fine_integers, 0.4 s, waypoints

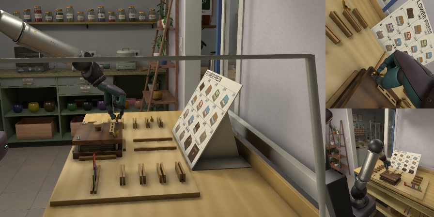R 572 84 110, 3 -23 -97, 98 17 -1, 2, tips 16 35 124, 16 60 125, 7 45 63, -10 43 56, -22 41 51. Base. Camera 615 -1172 427, 10 97 -23, 99 -11 -1
57207,8391,11029,18996,22690,-2386,221,1570,3534,12445,1559,5983,12525,663,4528,6251,-1033,4300,5611,-2172,4149,5100,0,0,0

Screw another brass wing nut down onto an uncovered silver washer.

57257,8396,10589,18970,22764,-2378,41,1741,4924,12010,1769,4666,12082,657,4476,6274,-1049,4331,5594,-2127,4145,5098,0,-1,0
